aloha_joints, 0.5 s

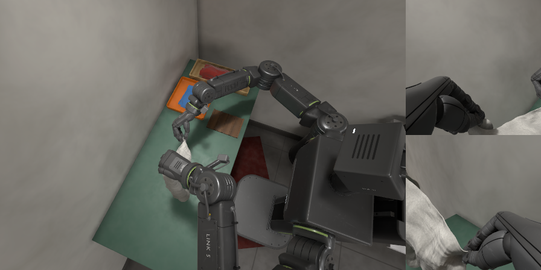R joints 82 41 -74 93 107 -47 32, 549 -25 1052, -32 65 -69, 89 45 2, 0, tips 12 32 105, 17 41 105, 4 40 106, -10 39 103, -23 40 92. L joints 130 46 -98 116 74 -67 65, 515 101 1211, 34 -7 -94, -91 21 -35, 0, tips 12 -37 104, 19 -38 104, 5 -42 106, -11 -39 103, -24 -40 92. Torso joints 676. Base. Camera 371 216 1783, 14 -37 -92, -94 -35 -1
[2.275, 0.811, -1.714, 2.025, 1.295, -1.174, 1.126, 0.00, 0.012, -0.037, 0.104, 0.019, -0.038, 0.104, 0.005, -0.042, 0.106, -0.011, -0.039, 0.103, -0.024, -0.040, 0.092, 1.424, 0.710, -1.298, 1.616, 1.865, -0.820, 0.567, 0.00, 0.012, 0.032, 0.105, 0.017, 0.041, 0.105, 0.004, 0.040, 0.106, -0.010, 0.039, 0.103, -0.023, 0.040, 0.092, 0.676, 0.000, 0.000, 0.000]

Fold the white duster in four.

[2.324, 0.821, -1.769, 2.080, 1.247, -1.231, 1.249, 0.00, 0.015, -0.057, 0.094, 0.016, -0.028, 0.100, 0.004, -0.034, 0.102, -0.011, -0.039, 0.103, -0.023, -0.040, 0.092, 1.658, 0.836, -1.365, 1.870, 1.495, -0.882, 0.917, 0.00, 0.015, 0.057, 0.095, 0.016, 0.028, 0.099, 0.004, 0.033, 0.102, -0.010, 0.039, 0.103, -0.023, 0.040, 0.092, 0.675, 0.000, 0.000, 0.000]
